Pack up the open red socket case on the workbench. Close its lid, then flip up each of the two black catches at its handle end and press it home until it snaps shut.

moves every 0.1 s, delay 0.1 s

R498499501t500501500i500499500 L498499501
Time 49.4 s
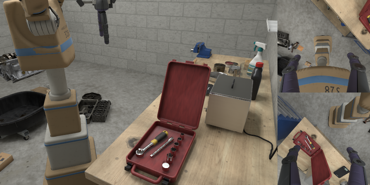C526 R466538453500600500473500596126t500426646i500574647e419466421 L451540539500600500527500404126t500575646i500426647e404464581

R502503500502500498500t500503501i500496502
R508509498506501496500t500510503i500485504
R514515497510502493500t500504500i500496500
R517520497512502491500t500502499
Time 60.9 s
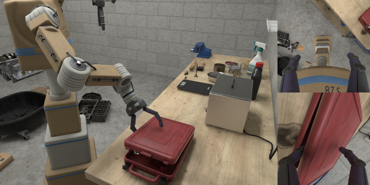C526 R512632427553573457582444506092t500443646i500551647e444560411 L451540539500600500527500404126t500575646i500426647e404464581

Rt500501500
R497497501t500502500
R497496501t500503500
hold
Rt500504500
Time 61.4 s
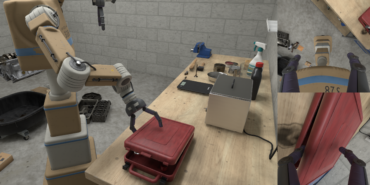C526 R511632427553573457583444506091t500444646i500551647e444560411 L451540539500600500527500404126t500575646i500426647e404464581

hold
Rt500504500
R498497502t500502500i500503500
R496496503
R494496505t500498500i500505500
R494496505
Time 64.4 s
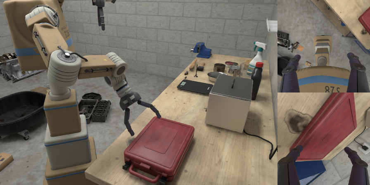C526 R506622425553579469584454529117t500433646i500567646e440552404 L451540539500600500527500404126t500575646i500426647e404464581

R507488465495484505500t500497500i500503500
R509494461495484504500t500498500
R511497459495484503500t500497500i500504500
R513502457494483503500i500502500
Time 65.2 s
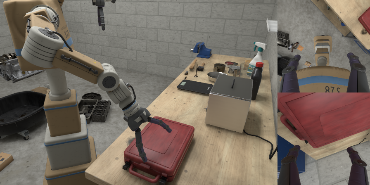C526 R517623393557580483563470572126t500425646i500574646e431533394 L451540539500600500527500404126t500575646i500426647e404464581

R512521476497487498500
R509517484498490498500
R506513490498493499500
R503506496
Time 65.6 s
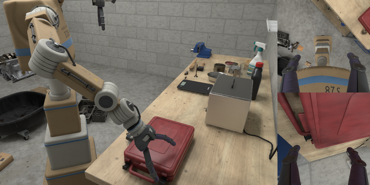C526 R522631384561579491549471582126t500425646i500574646e433542396 L451540538500600500527500404126t500575646i500426647e404464581

R500501500499499500500
hold
hold
R500505501503500498500
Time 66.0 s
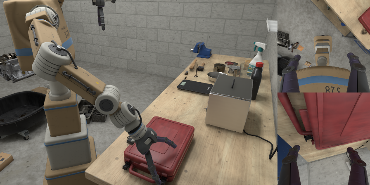C526 R523633383562578492546472584126t500425646i500574646e434545398 L451540539500600500527500404126t500575646i500426647e404464581

R502512502506500497500
R502513504507500496500
R502507505506500496500
R501502506504500498500
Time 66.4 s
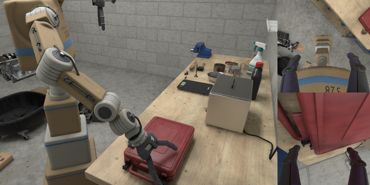C526 R525637383565576498545464582126t500425646i500574646e435550400 L451540538500600500527500404126t500575646i500426647e404464581

R501499507
R501497506
R501497506t500501500
R500496505498500501500t500503501
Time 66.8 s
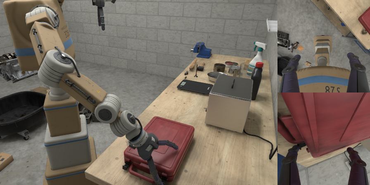C526 R526638385565576500545462581126t500423645i500574646e436551401 L451540539500600500527500404126t500575646i500426647e404464581

R500495505496500502500
R500493505494500503500t500506502
R500493506494500503500
R500493507495500502500t500507503
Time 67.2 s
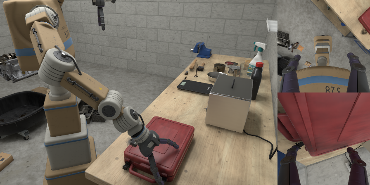C526 R526637386563578495546468583126t500422644i500574646e436550401 L451540538500600500527500404126t500575646i500426647e404464581

R500494506496500502500t500507503
R498494501497500502500t500508503
R495495495498500501500
R492499490502500499500t500506502
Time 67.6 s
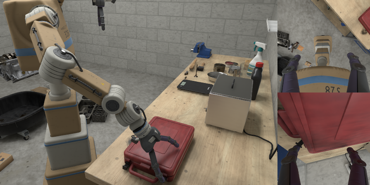C526 R527635387561579491547474585126t500425646i500574646e437548400 L451540539500600500527500404126t500575646i500426647e404464581

R491503488506500497500
R493506491509500495500t500497499
R495507496510500494500t500495499
R499504503508500496500
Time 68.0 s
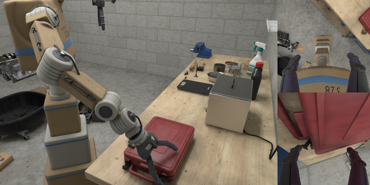C526 R524637383564577497545465582126t500429647i500574646e435549400 L451540538500600500527500404126t500575646i500426647e404464581

R502500508t500498499
R503496509499500500500
R502495509495500502500
R501494507492500504500
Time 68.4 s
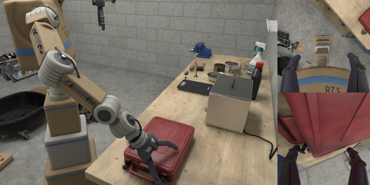C526 R526638385566575500545461581126t500425646i500574646e435552401 L451540539500600500527500404126t500575646i500426647e404464581

R501495507490500505500
R500498506489500506500t500501501
R500501504489500506500t500501501
R500505503489500505500
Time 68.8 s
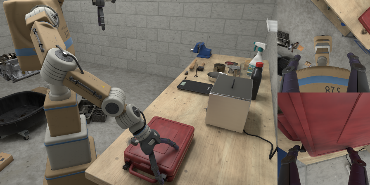C526 R527638387560579489547476585126t500425646i500574646e437550401 L451540539500600500527500404126t500575646i500426647e404464581

R499509503491500505500t500506500i500493501
R497510504494500504500t500509501i500491503
R497510504496500504500t500509503i500478508
Rt500517505i500464510
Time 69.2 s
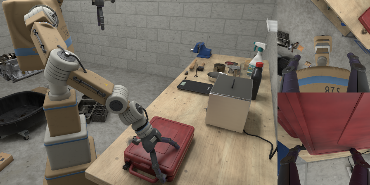C526 R527638386558580482548484586126t500430646i500580643e440551403 L450539539500600500527500404126t500575646i500426647e404464581

R497509505496499504500t500523505i500453509
R497510504495499505500i500453509
R497510504494499505500i500453508
R497510504t500522504
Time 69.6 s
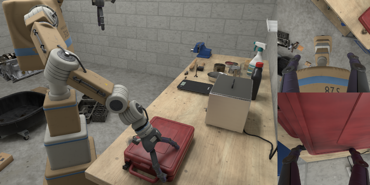C526 R527637387558580483548484586126t500433648i500579644e440551403 L450540539500600500528500404126t500575646i500426647e404464580

R497510504493500505500
R498510504493499506500
R498510504493499506500
hold
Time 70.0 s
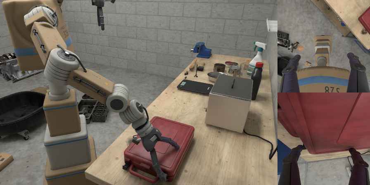C526 R527637387557580482548485586126t500433648i500579644e440551403 L450539538500600500527500404126t500575646i500426647e404465580

hold
R497510503494499505500t500521503
R496509501495499504500t500514503i500464509
R495506500497499503500t500502501i500482507
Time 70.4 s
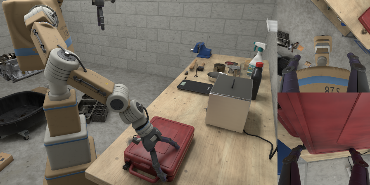C526 R527637387557580482548485586126t500433648i500579644e440551403 L450540539500600500527500404126t500575646i500426647e404464580

R494503499499500502500t500493498i500494503
R494499497500500501500t500492497i500496502
R494494495502500500500t500492497i500495502
R494487495502499499500t500496499i500494503
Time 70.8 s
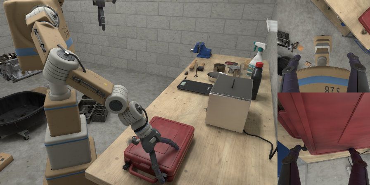C526 R526637386558580485548482586126t500427646i500578645e439550402 L451540539500600500528500404126t500575646i500426647e404464580

R492483496502499499500t500499500
R484483501503500500500i500499501
R475485505503500502500i500501500
R467489511502499503500t500501500
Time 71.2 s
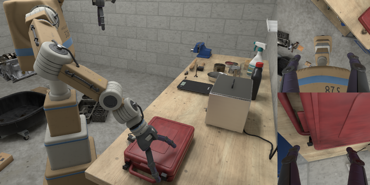C526 R523632384559580488548478585126t500425646i500573647e435544398 L451539538500600500527500404126t500575646i500426647e404464581

R461493516502499503500
R457496520503499502500
R457498521504500502500
R459500521504500502500
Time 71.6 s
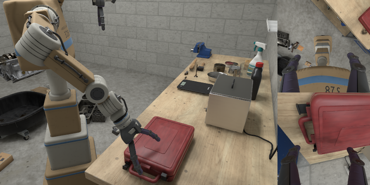C526 R506630391556583491548477585126t500426646i500574647e429531393 L451540539500600500527500404126t500575646i500426647e404464581

R463503520504499502500
R470506517505499502500
R478507513505499502500
R488504507
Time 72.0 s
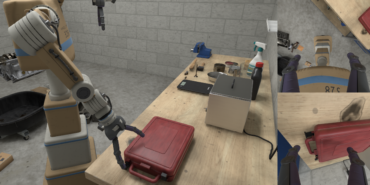C526 R493632399553585497548473583126t500426646i500574647e428523392 L451540539500600500527500404126t500575646i500426647e404464581

R495500503
hold
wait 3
R499499500
hold
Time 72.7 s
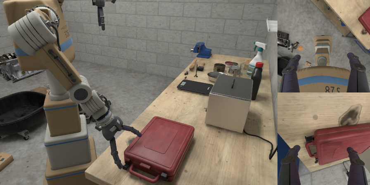C526 R491633400552585499548472583126t500426646i500574647e428523392 L451540539500600500527500404126t500575646i500426647e404464581

hold
hold
R500505502503500498500
R501511504505499497500
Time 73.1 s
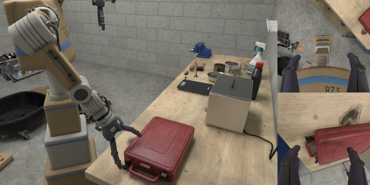C526 R491633400553585499548472583126t500426646i500574647e428523392 L451540539500600500527500404126t500575646i500426647e404464581

R501511505507499496500
R501507506506500496500
R501503507
R502500507502500499500
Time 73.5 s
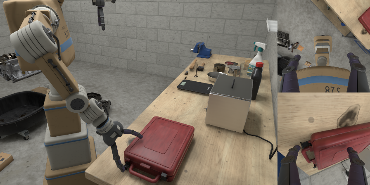C526 R492638402556582506546463581126t500426646i500574647e427529392 L451540538500600500527500404126t500575646i500426647e404464581

R502498506
R501497505499500500500
R500496504497500501500
R501495504496500502500t500503502
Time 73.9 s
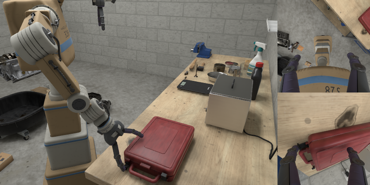C526 R493638404557582506546462580126t500423645i500574647e428530392 L451540539500600500527500404126t500575646i500426647e404464581

R501493505495500503500t500504502
R501493506494500503500t500505503
R502494506495500503500t500506503
R501494505496500502500t500506503
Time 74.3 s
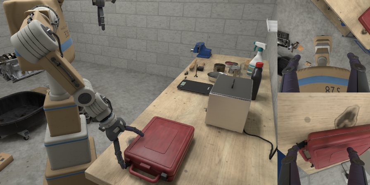C526 R493637405554584500547470583126t500422645i500574647e428529392 L451540539500600500527500404126t500575646i500426647e404464581

R499494500497500502500t500507503
R496495495498500501500t500508502
R493499490502500499500
R491503488506500497500t500502500
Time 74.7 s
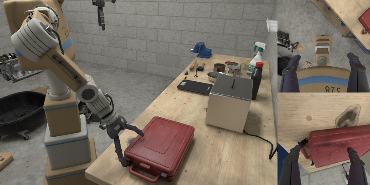C526 R493635404551586497548475584126t500429648i500574647e428528392 L451540539500600500528500404126t500575646i500426647e404464581

R493506490509500494500t500496499
R496507496510500494500
R499504503507500495500t500496499
R502501508
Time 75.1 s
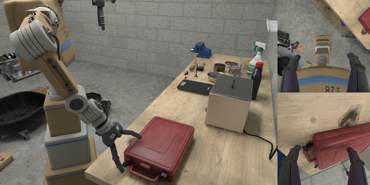C526 R492638401557582507546462580126t500426647i500574647e427529392 L450540538500600500527500404126t500575646i500426647e404464581

R503498509499500500500
R503495508496500503500
R503494507492500504500t500501500
R502495507490500505500
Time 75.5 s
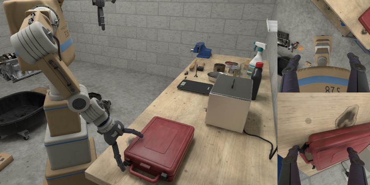C526 R493638404556583505546464581126t500424646i500574647e428530392 L451540539500600500527500404126t500575646i500426647e404464581

R501498506489500506500t500503501
R501501505489500507500
R500506503490500506500t500501500
R499509503492500505500t500505500i500493500
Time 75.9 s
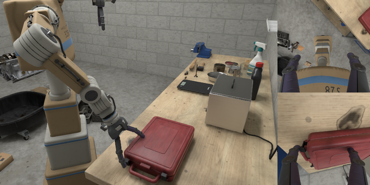C526 R494638405549587492549480585126t500426646i500577646e429531393 L451540539500600500527500404126t500575646i500426647e404464581

R498510502494499504500t500504501i500488504
R497509503495499504500t500512504i500473509
Rt500521506i500458511
Rt500524505i500453510
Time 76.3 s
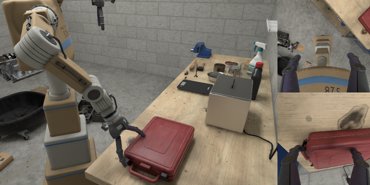C526 R494638405549587489549483585126t500429647i500581643e429534393 L450540538500600500527500404126t500575646i500426647e404464580

R497509502494499505500t500523504i500453509
R497509502
R497509502493499505500
hold
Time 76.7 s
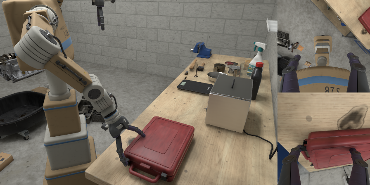C526 R494638405548587489549483586126t500432648i500580643e429533393 L450540538500600500528500404126t500575646i500426647e404464580

R497509503492500506500
R498509503
R498509503492499506500
hold
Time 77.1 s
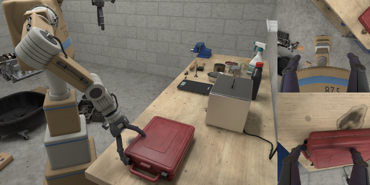C526 R495637406548587488549485586126t500433648i500581643e429534393 L450540539500600500527500404126t500575646i500426647e404464580

hold
hold
R495508499494499505500t500518503i500457509
R494507498495499504500t500508502i500472509
R494505496497500503500t500496499i500488505
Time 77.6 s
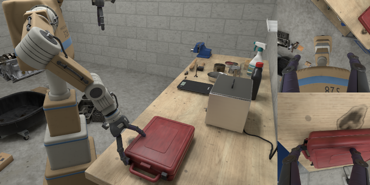C526 R495637406547587488549485586126t500433648i500580643e429534393 L450540539500600500527500404126t500575646i500426647e404464580

R493502495498500502500t500492498i500494503
R493498494500500500500t500491497i500492504
R493492494502499499500t500494498i500490504
R494487494503499499500t500498499i500490504
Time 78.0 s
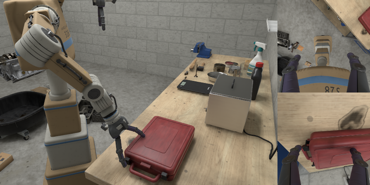C526 R494637404548587490549483585126t500427647i500580644e429531393 L451540539500600500528500404126t500575646i500426647e404464580

R495483496502500499500
R494478498501500499500i500501500
R493472499
R491466498i500503499e492469500
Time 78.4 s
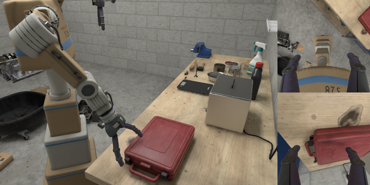C526 R492631402549587494548479585126t500425646i500571647e428523392 L451539538500600500527500404126t500575646i500426647e404464581

R490462498e489466501
R490459497e490463504
R490459498
R491463498
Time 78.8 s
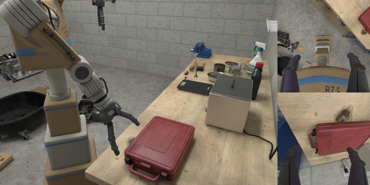C526 R489619401550587494548479585126t500425646i500574647e424508393 L451539539500600500528500404126t500575646i500426647e404464581

R492468499
R494475499
R495480499
R496489500
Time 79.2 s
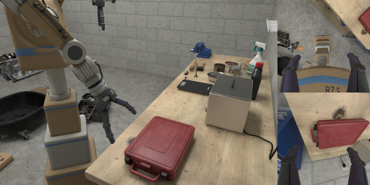C526 R486604400550587494548479585126t500425646i500574647e420496396 L451540539500600500527500404126t500575646i500426647e404464581

R498495500
hold
hold
hold
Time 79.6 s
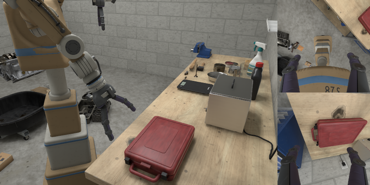C526 R485601400550587494548479585126t500425646i500574647e419493397 L451540539500600500527500404126t500575646i500426647e404464581

hold
hold
hold
hold
